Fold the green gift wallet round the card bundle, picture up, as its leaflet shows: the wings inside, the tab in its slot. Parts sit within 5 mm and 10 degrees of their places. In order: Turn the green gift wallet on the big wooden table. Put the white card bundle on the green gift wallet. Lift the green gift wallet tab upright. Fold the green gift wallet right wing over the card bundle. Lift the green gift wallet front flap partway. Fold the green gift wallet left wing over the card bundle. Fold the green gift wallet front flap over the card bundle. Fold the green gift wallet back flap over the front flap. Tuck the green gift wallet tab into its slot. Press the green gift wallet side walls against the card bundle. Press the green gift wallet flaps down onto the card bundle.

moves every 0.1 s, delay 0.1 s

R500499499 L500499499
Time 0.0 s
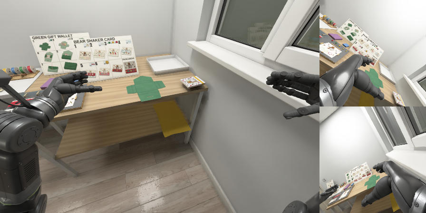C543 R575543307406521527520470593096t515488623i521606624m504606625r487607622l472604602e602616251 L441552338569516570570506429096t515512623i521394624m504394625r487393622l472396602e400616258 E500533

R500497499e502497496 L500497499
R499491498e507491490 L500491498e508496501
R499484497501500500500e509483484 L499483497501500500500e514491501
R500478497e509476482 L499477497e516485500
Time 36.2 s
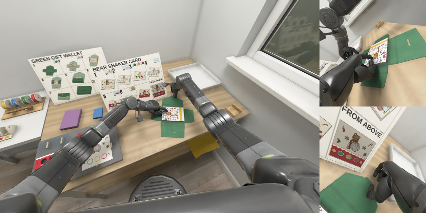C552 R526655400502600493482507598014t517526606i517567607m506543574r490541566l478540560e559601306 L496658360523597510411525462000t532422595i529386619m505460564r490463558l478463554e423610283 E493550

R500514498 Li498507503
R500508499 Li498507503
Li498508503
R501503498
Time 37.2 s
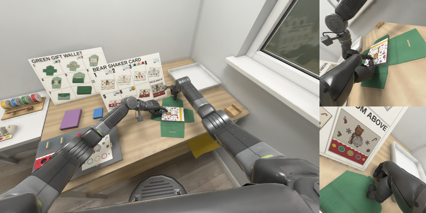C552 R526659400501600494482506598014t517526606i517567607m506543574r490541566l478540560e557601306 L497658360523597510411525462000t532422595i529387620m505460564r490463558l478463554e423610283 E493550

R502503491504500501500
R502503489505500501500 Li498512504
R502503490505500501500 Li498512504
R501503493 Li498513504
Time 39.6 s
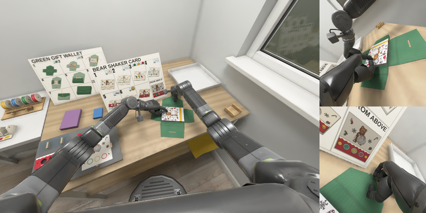C552 R526659397500600504481496598014t517527606i517568608m506544574r490540566l479539559e563608300 L497658360523597510411525462000t532422595i528390621m505460564r490463558l478463554e423610283 E493550

R500499494507500501500t500498500i500499500
R500500494i500499500
R500500495 Li498513504
Li498514504
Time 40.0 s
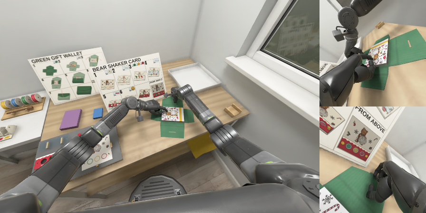C552 R526659395498599512481488598014t517526606i517568608m506544574r490540566l479539559e566612295 L497658360523597510411525462000t532422595i528390621m505460564r490463558l478463554e423610283 E493550

hold
hold
R500498503496500499500t500499501
R500496506491501498500
R500497512487501498500
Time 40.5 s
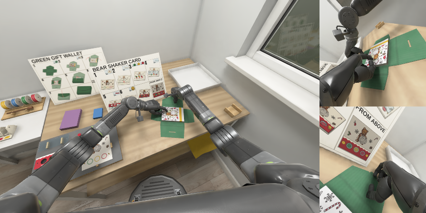C552 R526659395499600510481490598015t517526606i517568608m506544574r490540566l479539559e566612296 L497658360523597510411525462000t532422595i528390621m505460564r490463558l478463554e423610283 E493550

R500500515487500498500 Li499515505
R500503510492500498500t500501500
R500506503497500499500 Li498514505
R501505496
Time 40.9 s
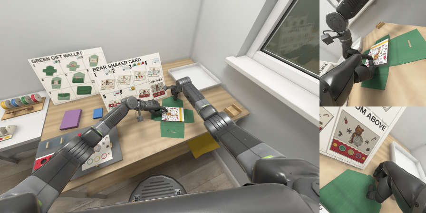C552 R527659399501600494482507598015t517526607i517568608m506544574r490540566l479539559e559602305 L497658360523597510411525462000t532422595i529390621m505460564r490463558l478463554e423610283 E493550

R501504493501500500500
R501504492502500500500 Li498513504
R501504492503500500500
R500504492504500501500 Li498512503
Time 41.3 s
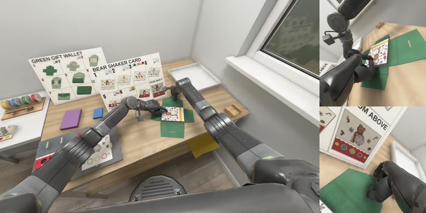C552 R526659398501600496482505598014t517526607i517568607m506544574r490540566l479539559e560604304 L497657360523597510411525462000t532422595i529390622m505460564r490463558l478463554e423610283 E493550

R500504493505500501500
R500504494t500499500i500498500
R500504495501500500500 Li498513504
R500503496502500501500t500498501i501495500
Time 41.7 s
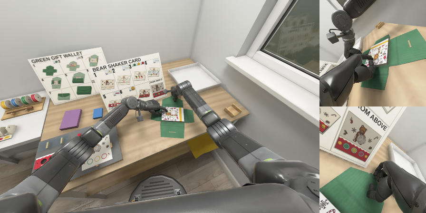C552 R526659396500600502482498598014t517528606i517571608m506544574r490540566l479539559e563608300 L497658360523597510411525462000t532422595i529390621m505460564r490463558l478463554e423610283 E493550

R500502495505500501500t500498501i501495499
R500501495506500501500t500497501i501494499
R500500494505500501500i501493498
R500500494505499501500
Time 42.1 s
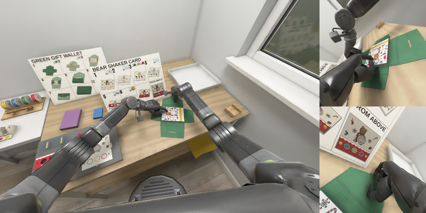C552 R526659396499600507482492598015t517527606i517571609m506544574r490540566l479539559e565610297 L497658360523597510411525462000t532422595i529390621m505460564r490463558l478463554e423610283 E493550

R500500493505499501500t500498501i501492497
Rt500501500i501491496
Ri502491496 Li497513503
Ri501491497
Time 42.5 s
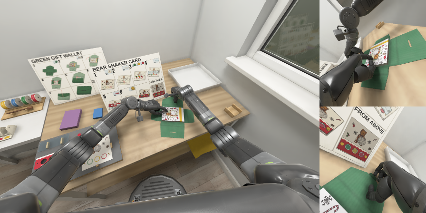C552 R526658395497599514482486597017t517525607i517570608m506544574r490540566l479539559e567613294 L497658360523597510411525462000t532422595i529390621m505460564r490463558l478463554e423610283 E493550

hold
R500501498
Ri500499500 Li498514504
Ri500501501
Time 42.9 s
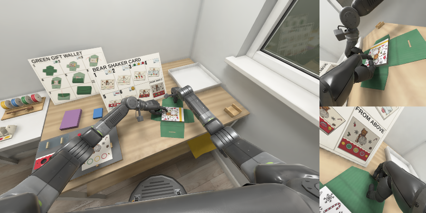C552 R526658395497599513482486597011t517527606i518562606m506544574r490540566l479539559e567613294 L497658360523597510411525462000t532422595i529390621m505460564r490463558l478463554e423610283 E493550

Ri500503501
R500500501498501499500i499504502
R500498504493501498500i499504502
R500498507488500497500t501499501i499505502
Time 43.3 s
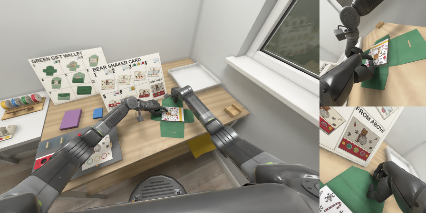C552 R526658395498599513482487598011t517527606i518563606m506544574r490540566l479539559e566613295 L497658360523597510411525462000t532422595i528390621m505460564r490463558l478463554e423610283 E493550

R500498509485500497500 Li498514505
R500501507486500498500
R499503504489500498500
R500505499493500499500
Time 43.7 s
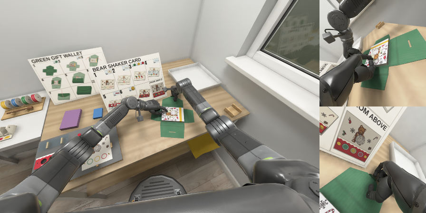C552 R526659397501600494482506598015t518526607i517568608m506544574r490540566l479539559e560604303 L497657360523597510411525462000t532422595i529390622m505460564r490463558l478463554e423610283 E493550

R500504494 Li498513504
R500504489t499500499
R500504487
R500504490i500499501
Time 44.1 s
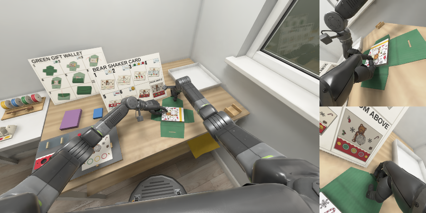C552 R526659396502599489482511598015t518526607i517568607m506544574r490540566l479539559e559603305 L497657360523597510411525462000t532422595i529390622m505460564r490463558l478463554e423610283 E493550

R500504493499500499500i500498501
R500502495i500496501 Li498513503
R501498496 Li498512503
R501492496i500494500 Li497513503
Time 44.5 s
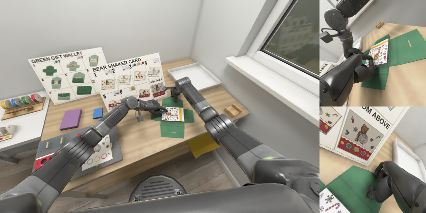C552 R526658394502599489482511598017t517526606i517571608m506544574r490540566l479539559e560605303 L497657360523597510411525462000t532422595i529390622m505460564r490463558l478463554e423610283 E493550

R501486495i501493499
R500482494i501492497e510499500 Li497513504
R500482492i501491497
R499483489i502490496
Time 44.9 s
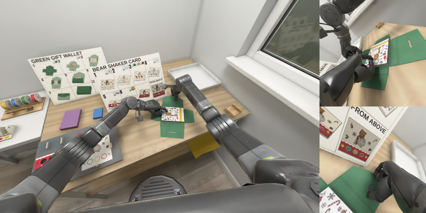C552 R526654393502599488482512598017t517526606i516572610m506544574r490540566l479539559e563604303 L497657359523597510411525462000t532422595i529391621m505460564r490463558l478463554e423610283 E493550

R499485487i502490496
R499487485i502489496
R499488483 Li497512504
R499487487i501492498
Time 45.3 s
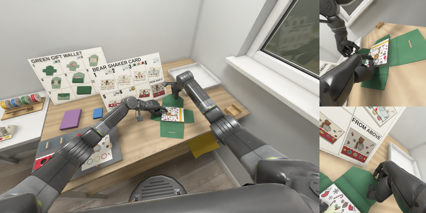C552 R526646389502599489482511598015t517526606i517568607m506544574r490540566l479539559e566605302 L497657359523597510411525462000t532422595i529390621m505460564r490463558l478463554e423610283 E493550

R500484495
R500483493501499501500t499494500i499505501
R499487477505497502500t499488502i498515503
R499494458507496502500t498484510i497522512
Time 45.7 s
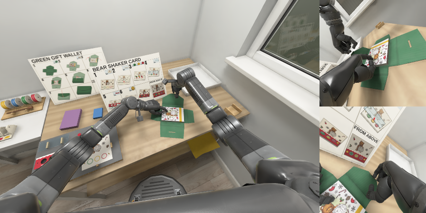C552 R526640386502599489482511598013t517525606i518562606m506544574r490540566l479539559e568605302 L497657360523597510411525462000t532422595i529390621m505460564r490463558l478463554e423610283 E493550

R499498448508495502500t498488510i498515510
R498499445508495503500i499510507
R498501444508494503500t499498503i500504502
R497501445508494503500t499499501
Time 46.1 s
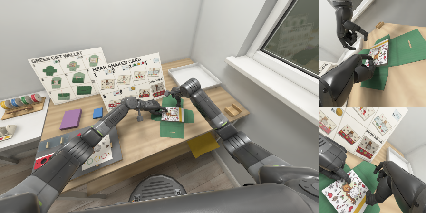C552 R525638368500600500475500597039t514509616i515583617m506544574r490540566l479539559e579615287 L497657360523597510411525462000t532422595i529390621m505460564r490463558l478463554e423610283 E493550

R497501445508494503500t501499501
R497501445508495503500
R498501444509495503500t501500500
R498502447508495502500
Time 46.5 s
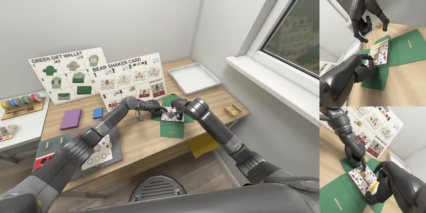C552 R523639346495599512468487594042t515508618i515586618m506544574r490540566l479539559e589621269 L497657360523597510411525462000t532422595i528390621m505460564r490463558l478463554e423610283 E493550

R497505451507495502500
R498512462506496502500
R498521477503497501500e512497470
R499527490
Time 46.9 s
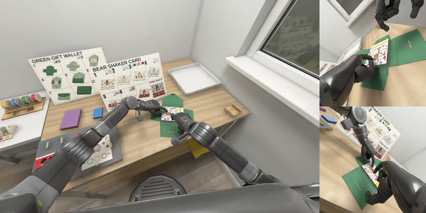C552 R522641327491597523463475590041t515508617i515586618m506544574r490540566l479539559e597622249 L497657360523597510411525462000t532422595i528390622m505460564r490463558l478463554e423610284 E493550

R500528499500500500500
R500525502
R500518503
R499510503 Li499512503
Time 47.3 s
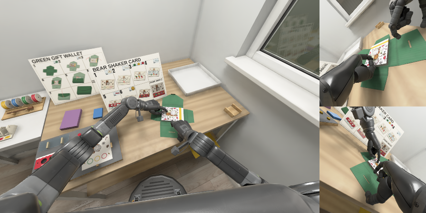C552 R522652324490597524462474589041t515508617i515586618m506544574r490540566l479539559e598622243 L497657360523597510411525462000t532422595i528390622m505460564r490463558l478463554e423610284 E493550

hold
hold
R500502504
R500502507
